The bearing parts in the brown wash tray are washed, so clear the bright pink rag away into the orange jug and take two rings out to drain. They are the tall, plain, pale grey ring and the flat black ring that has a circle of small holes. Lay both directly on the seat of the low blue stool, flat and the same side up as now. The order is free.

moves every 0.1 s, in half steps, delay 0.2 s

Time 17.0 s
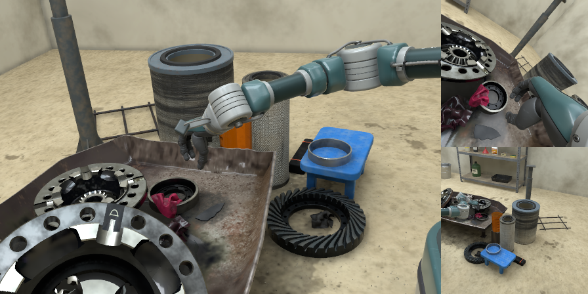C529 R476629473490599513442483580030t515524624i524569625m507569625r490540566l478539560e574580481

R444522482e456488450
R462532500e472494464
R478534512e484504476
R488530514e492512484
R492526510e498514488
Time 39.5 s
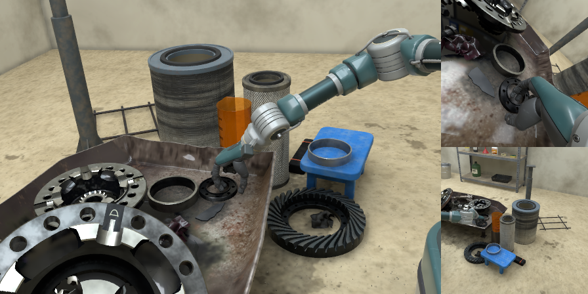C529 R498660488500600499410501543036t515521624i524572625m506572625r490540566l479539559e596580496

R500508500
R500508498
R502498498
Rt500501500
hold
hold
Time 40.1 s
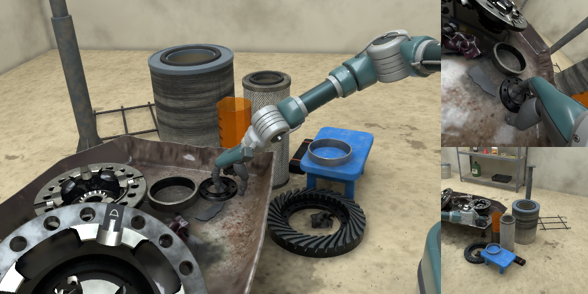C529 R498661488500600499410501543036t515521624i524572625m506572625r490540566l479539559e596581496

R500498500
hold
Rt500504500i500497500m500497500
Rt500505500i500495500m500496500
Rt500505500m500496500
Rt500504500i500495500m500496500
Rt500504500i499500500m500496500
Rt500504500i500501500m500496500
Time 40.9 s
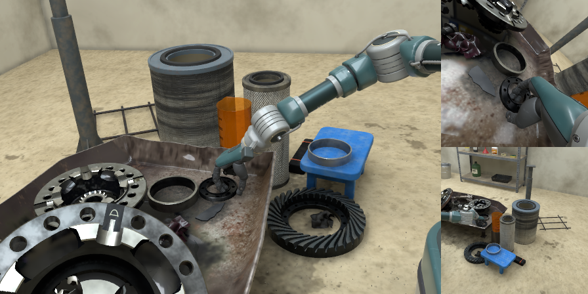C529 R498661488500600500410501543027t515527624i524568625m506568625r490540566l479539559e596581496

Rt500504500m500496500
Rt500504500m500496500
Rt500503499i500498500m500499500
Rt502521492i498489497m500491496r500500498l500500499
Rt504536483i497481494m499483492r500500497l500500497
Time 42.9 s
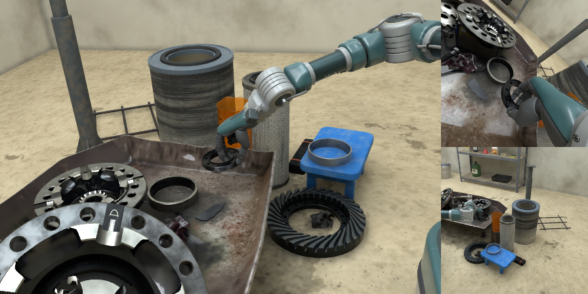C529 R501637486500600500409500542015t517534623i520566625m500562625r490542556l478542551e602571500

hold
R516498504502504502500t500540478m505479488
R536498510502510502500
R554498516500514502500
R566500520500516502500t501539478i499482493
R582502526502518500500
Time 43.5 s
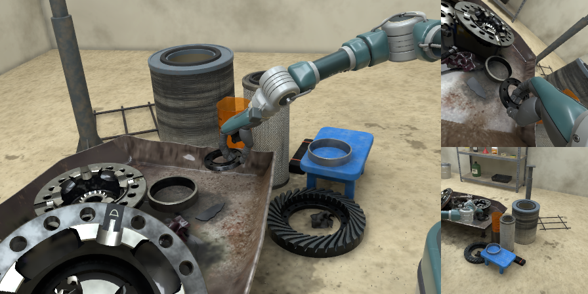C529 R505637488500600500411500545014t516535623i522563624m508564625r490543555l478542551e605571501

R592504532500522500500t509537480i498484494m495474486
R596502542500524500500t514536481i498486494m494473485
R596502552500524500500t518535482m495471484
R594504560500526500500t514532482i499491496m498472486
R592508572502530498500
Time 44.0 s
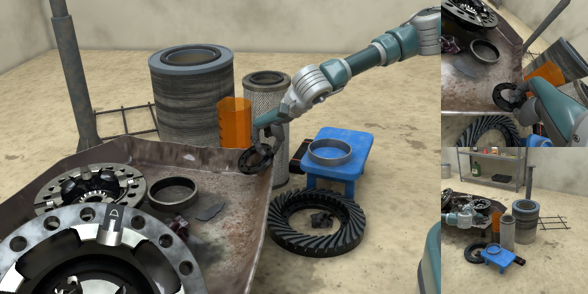C529 R526638496499600500420499560000t506544619i522552621m507566627r490543555l478542551e624569505

R588512574500530498500t509519488i499495499m497477488
R580508574500528498500t509519488i499495498m498476487
R564504560500522498500t504483510i503513507m500496500r500497511l501497509
R532500530500512500500t504486509i503510506m500493499
R508500508m500493499
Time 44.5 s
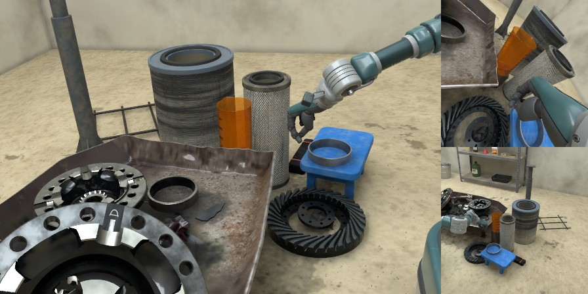C529 R549640514499600500437499578000t511557615i521546619m507560626r490543555l478542551e644565504

Ri501500502m500492498
R500498500500500500500i500497501m500494499
Ri500495500
Rt502516494i498492496m499491495r500500498l500500499
R500498498r500500497l501500497
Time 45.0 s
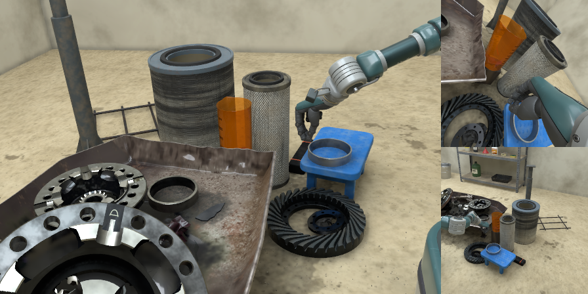C529 R553640518499600500441500581000t514543624i524554626m507553626r490540566l479539560e647564503

R500506498t501506498i499499499m499496498r500500497e500508500
R500522498t501503499i500500501m499497499r500500497l501501497e500522500
R500538500t501502499i500499500m499498499r500500497l500500497e500536500
R500548500t501503499i500499499r500500497l500501498e498544500
R500550498r500501498e498546500
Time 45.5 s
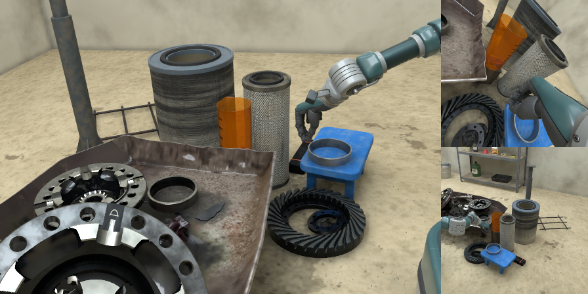C529 R553642518499600500441499581000t515544624i523553625m507552626r490540563l479539557e646566503

R502546498l500501500e500544500
R502538500e502542500
R500526500m500497499e504540500
hold
hold
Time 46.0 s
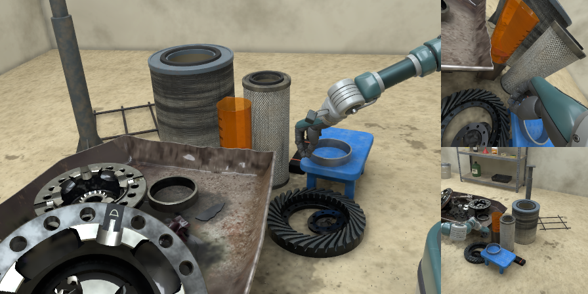C529 R553655518499600500441500581000t515544624i524553625m506552626r490541560l479540555e646577503

hold
hold
hold
R502504494500494500500r500500501
R502510488500488500500t500495501i500505501m500504500r500500502l500500502
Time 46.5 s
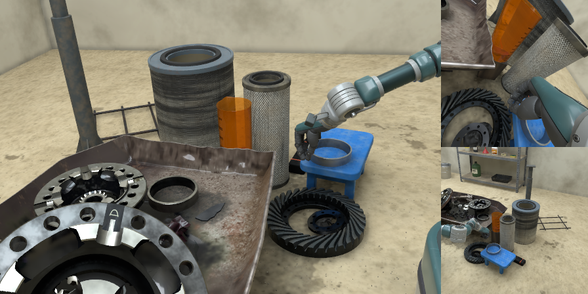C529 R553656518499600500441499581000t515544624i524553625m506552626r490541560l479540555e647580503

R500516482500482500500t500484501i502514501m500514500r499500503l500500503
R500522478500478500500t500478501i501517501m500517500r499501503
R500526474500472498500t500483500i500514500m500515500r500500502l500500502
R502530470500468498500r500500502
R500532468500464500500
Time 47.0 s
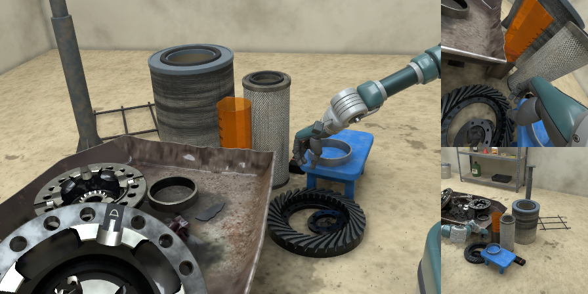C529 R553661514500600500430500572025t515527625i525568626m506567626r490542563l478540558e647580503

R500534468500462500500r500499501l500499501
R500534472500464498500r500499501
R500534474498466498500
R502542476498472498500
R502550478500478500500
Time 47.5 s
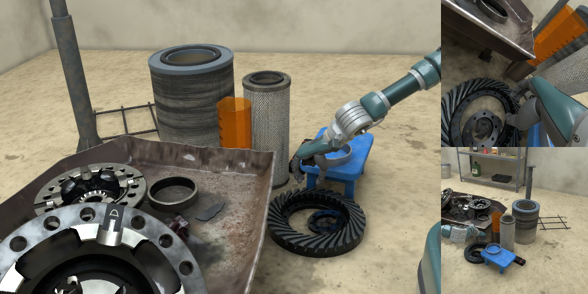C529 R553670506501600500411501546036t515522625i524572626m506572626r490541565l478539559e647581503

R500554484500484500500l501500500
R500556488498488498500
R502552494500492498500
R500544496500492500500
R500534496500494500500
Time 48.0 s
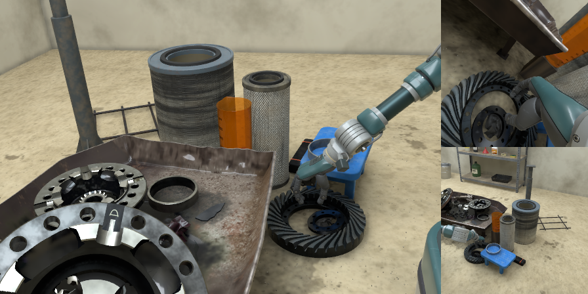C529 R553684502503600499405503530036t515522625i524573626m506572626r490540566l479539559e642585504

R502526498500496500500
R500514498
hold
hold
hold
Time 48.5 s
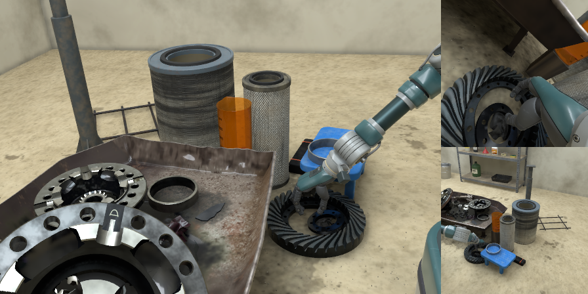C529 R553691501503600499403503526036t515522625i524573626m506572626r490540566l479539559e638588504

R502506500
R502514500
R502520500
R502520502
R502518502
R500514500
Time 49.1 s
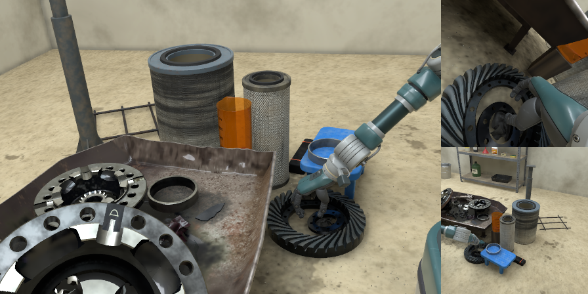C529 R553694501503600499403503526036t515522625i524573626m506572626r490540566l479539559e637589504

R500506500
hold
R500498500
hold
R500500500
R500504500
R500508500
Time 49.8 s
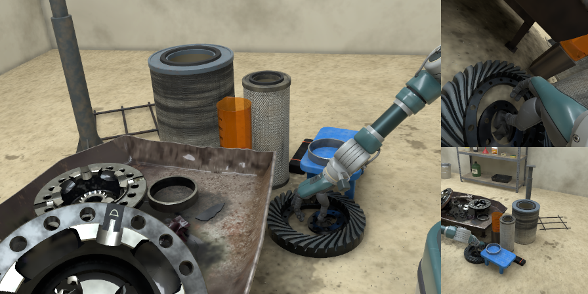C529 R554697501503600499404503526036t515522625i524573626m506572626r490540566l479539559e636591504

R500510500
R500510500
R500510500
R500508500500500498500
R500508500
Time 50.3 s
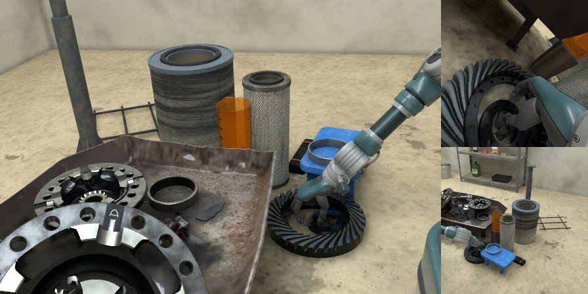C529 R554699501503600499403503526036t515522625i524573626m506572626r490540566l479539559e635592504

R500508500
R500508500
R500498500m500501500
hold
Ri499501500
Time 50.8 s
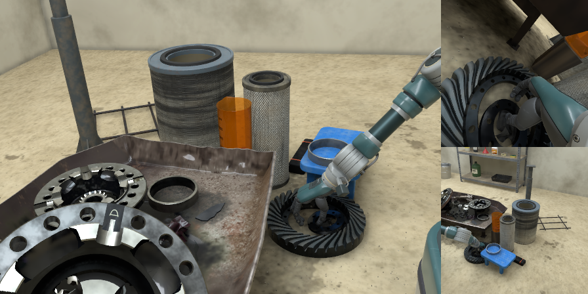C529 R553701501503600499404504526035t515521625i524572625m506571625r490540566l479539559e634594504

hold
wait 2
Rt500505500i500496500m500496500
Rt500506500i501495500m500494500
Ri501495500
Rt500505500i500495500m500494500
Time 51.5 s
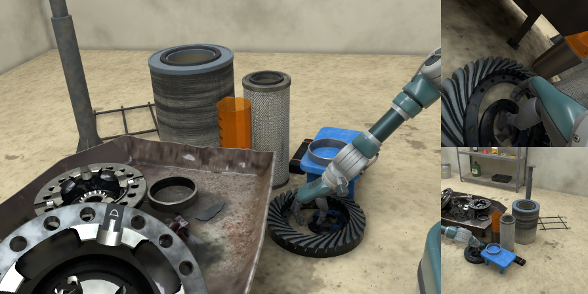C529 R553701501504600499404504526032t515524625i523571626m506570626r490540566l479539559e634593504

Rt500505500i500494500m500494500
Rt500505500i500494500m500494500
Rt500505500i500494500m500494500
Rt500500499i500494500m500499500
Rm500500499
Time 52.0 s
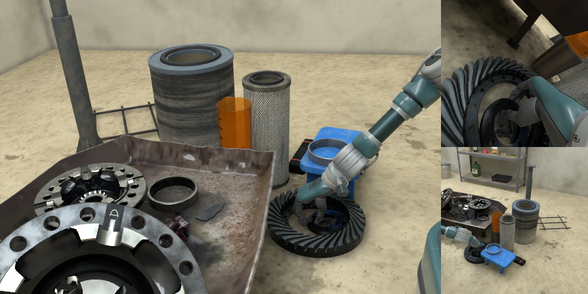C529 R553701501504600499404504526018t515530625i524562626m506563626r490540566l479539559e634593504

Rt501513497i499495498m500493497
Rt502524493i498490496m499488495r500500497l500500498
Rt503525492i498490496m499487495
R502496498t503524492r500500497l501500497
R502486498500500502500r500500497
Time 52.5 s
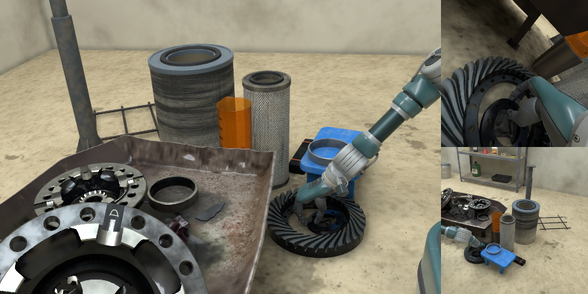C529 R553701501504600499404504526014t514531625i524559626m506561626r490540564l479539558e634593504

R502476500i497489496l501501498
R500464500502500502500t503524491r500500497l500500498
R500456500502500502500t503527490i497487495m500486494l500500498
R500448498500500504500t504530488i498486494m500486493r500501497l500500498
R502448500t504532487i498485494m499485493l500501498
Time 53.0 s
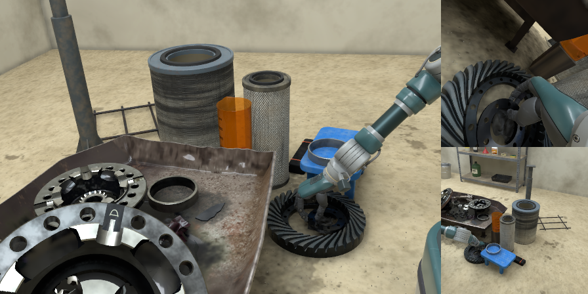C529 R554696501503600500403503526014t515531625i523559626m506560625r490540560l479540555e636591504

R502452500500500502500t504533486r500501498l500501498
R500458498r500501498
R502466498502500502500l500501499
R500474498
R502486500r499501499l500501499
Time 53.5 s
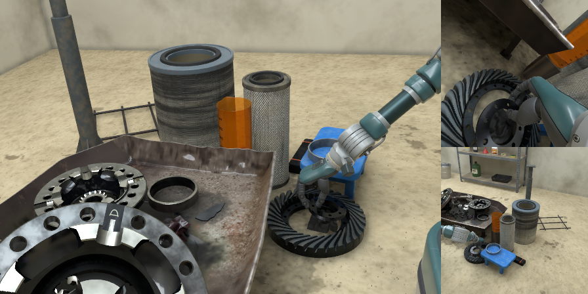C529 R554684501500600500403500526013t515531625i524558625m506559625r490542557l478541552e642585504

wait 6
R500498498
hold
R500498500
hold
hold
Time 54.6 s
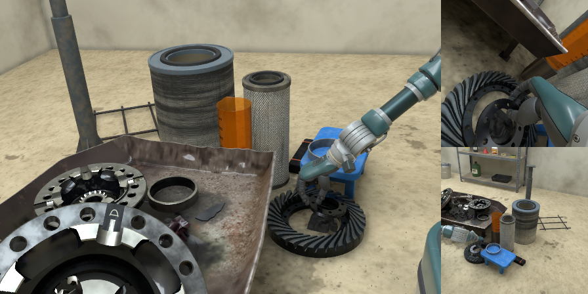C529 R554682501499600501403499526013t515531625i524558625m506559625r490542556l478542551e644584504

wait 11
Re522530492
hold
Re528538490
hold
R506494506e528530490
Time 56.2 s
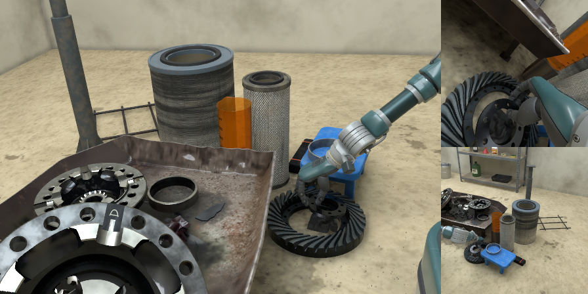C529 R553683500500600500403500525013t515531625i524558625m506559625r490542556l478542551e644586504

Re526530490
R504494504e522530490
Re520528490
R496494500500500500500e518534488
Ri496485494r500501500e520538486
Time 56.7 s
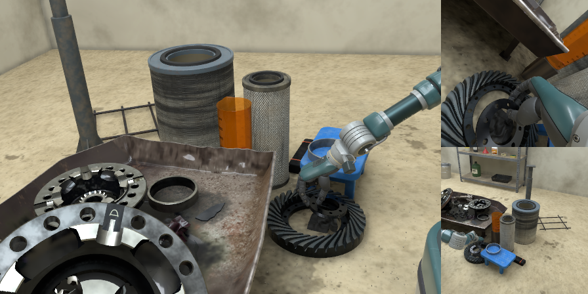C529 R554682501500600500403500526013t515531625i524558625m506559625r490542556l478542551e649592502

Re522544482
Re522552478
R506496496500502500500e526548476
R518498490500510502500
R534498484502516502500
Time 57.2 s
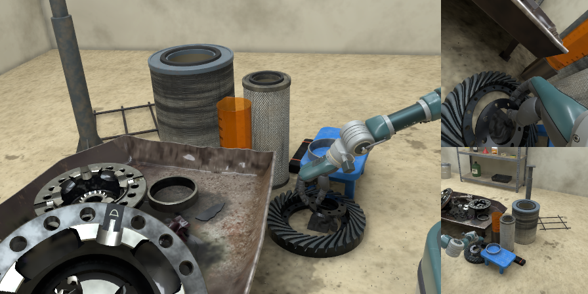C529 R554682501500600500403500526013t515531625i522559625m505559625r490543556l478542551e655603497

R546500480502522502500
R550500478502526504500
R550502478502528506500
R544506480502522504500t502533486i499485494
R534514484500512500500e534536454
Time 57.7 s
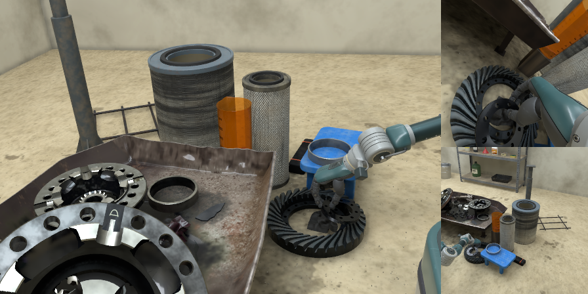C529 R564683497496600502410496543013t515531625i522559625m505559625r490543556l478542551e667612489

R522518488e522530464
R514518490500500500500e512518478
R508512494
hold
hold
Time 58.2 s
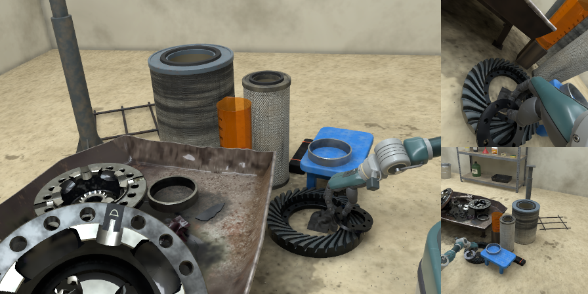C529 R571687494495600503414494550013t514531625i524558625m505559625r490543556l478542551e676621477

hold
R500500500
R500502500
R500506500
R500506500
R498506500
R498506498
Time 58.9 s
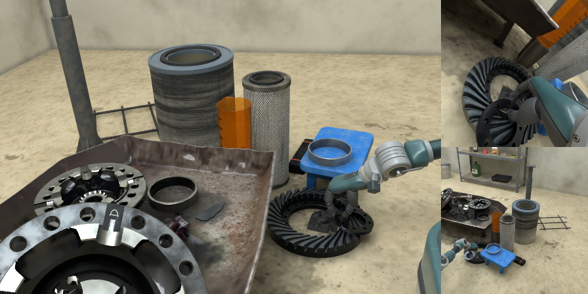C529 R572689494495600503414494550013t514531625i524558625m505559625r490543556l478542551e676621477

R500506498
R502508500
R500496500
Rt504533486i496484493
hold
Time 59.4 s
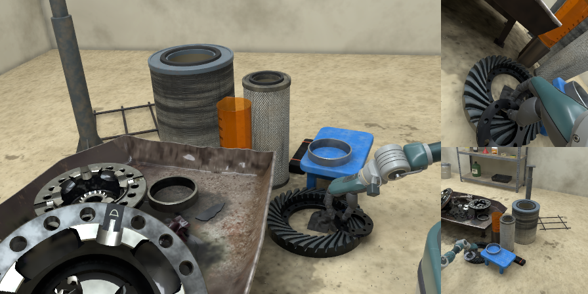C529 R571691494495600503414494550013t514531625i524558625m505559625r490543556l478542551e675622476

hold
Ri499485494
hold
R500500500t503525491i499489496m500489495
Rt501509498i498496499m500496499
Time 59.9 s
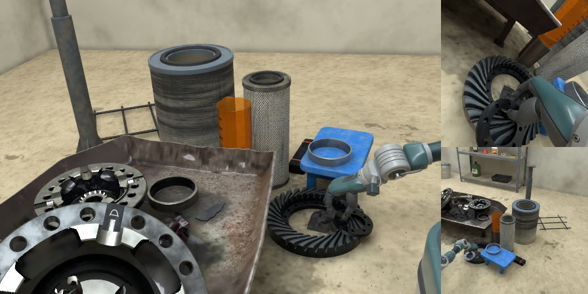C529 R571690494495600503414494550013t514531625i522559625m505559625r490543556l478542551e675622477

Rt500499500i498501500m500501500
Rt500499500i499501500
R502500500t500499500i499502500m500502500
Rt500499500i499503500m500503500
Rt500496499i500506500m500506500r500499501l500499501
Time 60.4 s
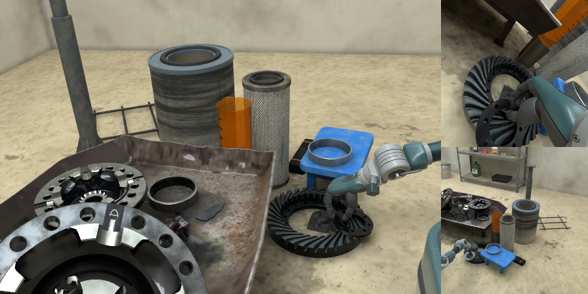C529 R571690494495600503414494550017t514528625i522560625m505560626r490543556l478542551e675622477

Rt500491499i501511500m500510500r500499502
Rt501491499i501511500m500511500r500498506l501498505
Rt501495500i501507500m501507500r500499504l501499504
Ri501503500r500499506l501499506
Rr500499505
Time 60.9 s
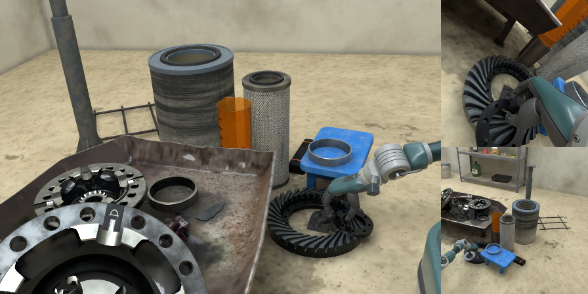C529 R572690494495600503414494550036t514520624i522571626m505571626r490542558l478540553e676622477

Rr500499503l501499503
Rr500500502
Rl500500501
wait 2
R500500498496500492500t500502500i500499500m500499500
R498500498492500486500
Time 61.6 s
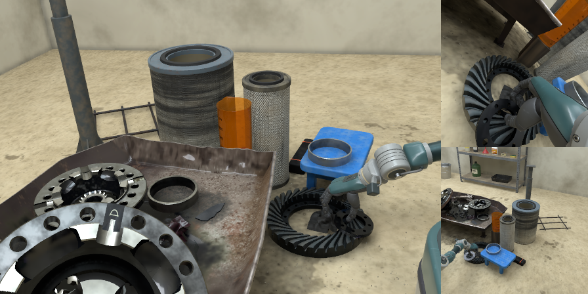C529 R572690494495600503414494550040t515519625i523574626m506574626r490540566l479539559e675622477

R496500500488500480500
R496502500486500474500
R496502500482500470500
R496500500480500468500
R494500504480500466500e440492534
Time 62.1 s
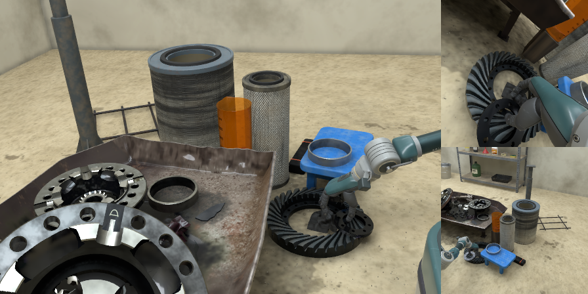C529 R571691493509599495414510550037t515521625i523573626m506573626r490540566l478539560e668617485

R494500504482500466500
R494500504482500466500
R494502504482500468500
R494502504480500468500
R494502502482500470500
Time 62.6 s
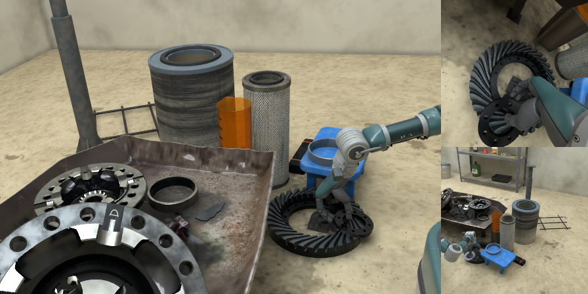C529 R571691493538590478422544545037t515521625i523573626m506573626r490540566l478539560e652616493

R494502502484500472500
R496502502486500476500
R496500502488500478500
R498500500490500480500
R498502500492500484500
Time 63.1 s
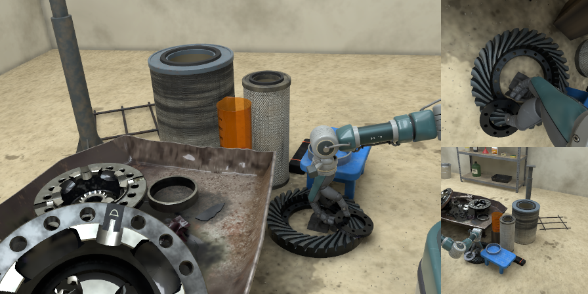C529 R571691493560572465438570536037t515521625i523573626m506573626r490540566l478539560e638623492

R498502502492500488500
R500500502496500492500
hold
hold
hold
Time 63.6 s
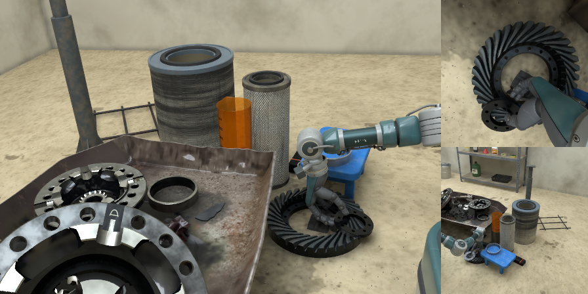C529 R571691493569560460448580530037t515521625i523573626m506573626r490540566l478539560e629626491

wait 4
Rt500505500i500495500m500494500
hold
Rt500505500i500494500m500494500
Rt500505500i500495500m500494500
Rt500505500i500494500m500494500
Rt500505500i500494500m500494500
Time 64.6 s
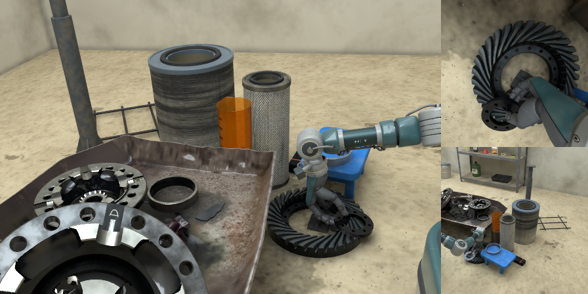C529 R571691493569560460448580530027t515525625i523568626m506567626r490540566l478539560e629626491

Rt500505500i500494500m500494500
Rt500505500i500494500m500499500
Rt499505500i500494500m500500499
Rt500504499i500497499m500496498
Rt501511496i499494497m499491497r500500498l500500498
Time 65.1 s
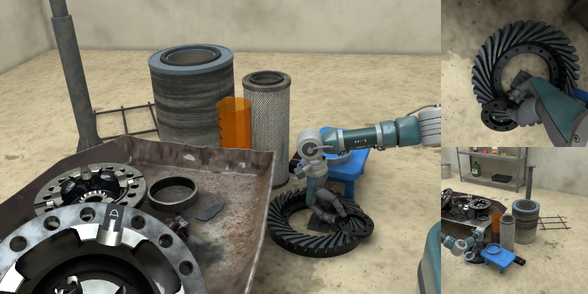C529 R571692493569560460448580530013t516532625i524560626m506560626r490540566l478539560e629626491

Rt502519492i498490495m499488495r500500497l501500497
R500490500t502522492i498490496m499489495r500500497
R500480500t502521492i498490496m500489495r500500497l501501497
R502464498r500500497
R504448496l500500498
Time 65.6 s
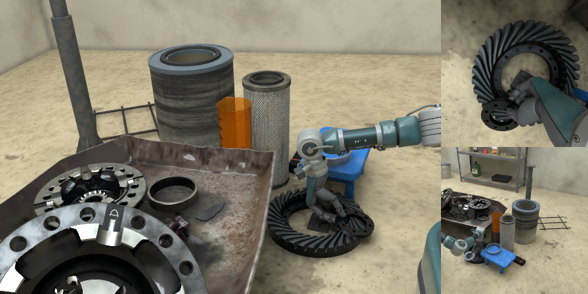C529 R571691493569560460448580530009t515534624i524558625m506558625r490540563l479539557e630625491

R506438498504502506500r500501497l500500498e524456524
R506432498510504516500
R508430500514506524500r500501497l500501498
R508432500518508528500
R506440500518508528500e560422518
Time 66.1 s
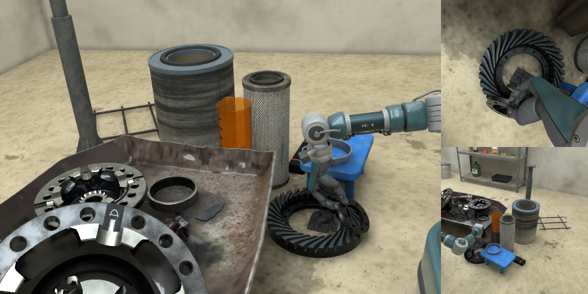C529 R572678493565565462444576534007t515535624i524557625m507557625r490541559l479540554e636616496

R504452500516506526500m499491496r500501498l500501499e550430512
R504462500514506522500e540442506
R502464498514506522500e544478494
R502464498518508526500e554524476
R504466500522510528500e562556462
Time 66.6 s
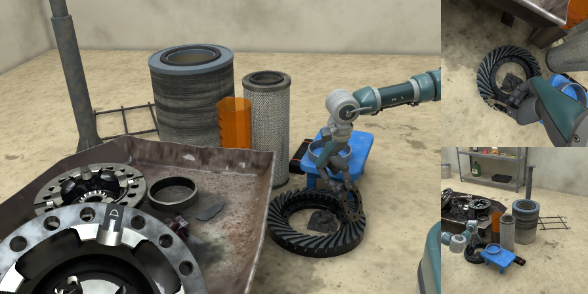C529 R573665493545584470431554548007t516535624i524557625m507557625r490542556l478541551e650597500

R504466502524510528500
R504468502524510528500
R504470502522510526500
R502474500518508522500
R502478500514506518500
